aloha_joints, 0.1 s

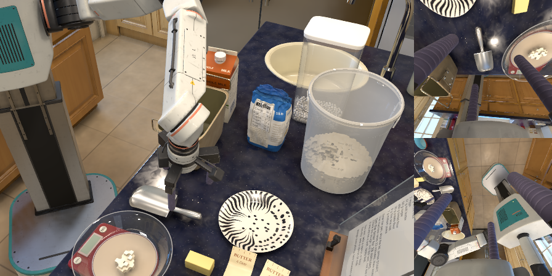R joints 146 27 84 86 83 145 -171, 431 -61 580, 0 0 -100, 0 -100 0, 116. L joints 123 46 43 77 -29 -101 -79, 651 405 173, -15 -1 -99, 79 -61 -12, 116. Torso joints 831. Camera 1307 256 963, -69 22 -69, 30 95 0
[2.139, 0.812, 0.758, 1.340, -0.507, -1.755, -1.380, 1.00, 2.556, 0.467, 1.460, 1.499, 1.445, 2.528, -2.990, 1.00, 0.831]

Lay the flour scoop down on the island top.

done
